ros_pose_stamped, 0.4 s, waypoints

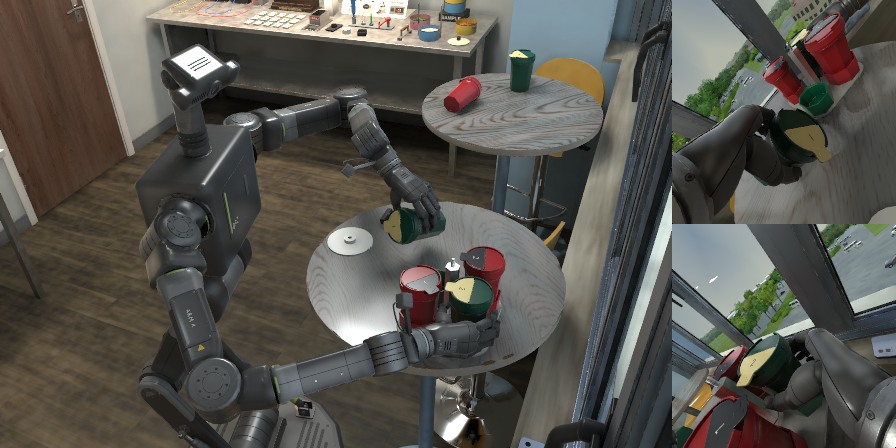R 607 -186 1131, 20 94 -26, 98 -21 2, 79, tips 16 0 125, 21 94 126, 4 93 125, -13 92 122, -27 90 108. L 467 84 1138, 20 -8 -98, -80 56 -21, 64, tips 16 -7 124, 21 -87 125, 4 -86 125, -13 -86 122, -28 -83 109. Base. Camera 591 -1115 2014, -21 78 -59, 98 21 -6
right_pose: {position: {x: 0.6073, y: -0.1864, z: 1.1312}, orientation: {x: -0.611, y: -0.505, z: -0.479, w: 0.378}}
right_gripper: {position: 0.0788}
right_thumb: {thumb_x: 0.0156, thumb_y: -0.0003, thumb_z: 0.1245}
right_index: {index_x: 0.0214, index_y: 0.0943, index_z: 0.1255}
right_middle: {middle_x: 0.0038, middle_y: 0.0928, middle_z: 0.1255}
right_ring: {ring_x: -0.0126, ring_y: 0.0924, ring_z: 0.1219}
right_little: {little_x: -0.0273, little_y: 0.0901, little_z: 0.1085}
left_pose: {position: {x: 0.4668, y: 0.0841, z: 1.1376}, orientation: {x: -0.464, y: 0.879, z: -0.081, w: 0.072}}
left_gripper: {position: 0.0645}
left_thumb: {thumb_x: 0.0159, thumb_y: -0.0073, thumb_z: 0.1243}
left_index: {index_x: 0.0207, index_y: -0.0871, index_z: 0.1254}
left_middle: {middle_x: 0.0036, middle_y: -0.0865, middle_z: 0.1251}
left_ring: {ring_x: -0.0126, ring_y: -0.0860, ring_z: 0.1217}
left_little: {little_x: -0.0275, little_y: -0.0825, little_z: 0.1091}
base: {forward: 0.0000, left: 0.0000, turn_left: 0.000}

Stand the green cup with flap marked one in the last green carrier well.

right_pose: {position: {x: 0.6006, y: -0.2279, z: 1.1450}, orientation: {x: -0.610, y: -0.507, z: -0.477, w: 0.377}}
right_gripper: {position: 0.0682}
right_thumb: {thumb_x: 0.0146, thumb_y: 0.0067, thumb_z: 0.1244}
right_index: {index_x: 0.0214, index_y: 0.0867, index_z: 0.1253}
right_middle: {middle_x: 0.0038, middle_y: 0.0858, middle_z: 0.1254}
right_ring: {ring_x: -0.0126, ring_y: 0.0866, ring_z: 0.1218}
right_little: {little_x: -0.0273, little_y: 0.0819, little_z: 0.1094}
left_pose: {position: {x: 0.4834, y: 0.0503, z: 1.1731}, orientation: {x: -0.583, y: 0.782, z: -0.221, w: -0.027}}
left_gripper: {position: 0.0499}
left_thumb: {thumb_x: 0.0154, thumb_y: -0.0344, thumb_z: 0.1204}
left_index: {index_x: 0.0202, index_y: -0.0720, index_z: 0.1245}
left_middle: {middle_x: 0.0039, middle_y: -0.0775, middle_z: 0.1241}
left_ring: {ring_x: -0.0123, ring_y: -0.0833, ring_z: 0.1216}
left_little: {little_x: -0.0273, little_y: -0.0829, little_z: 0.1089}
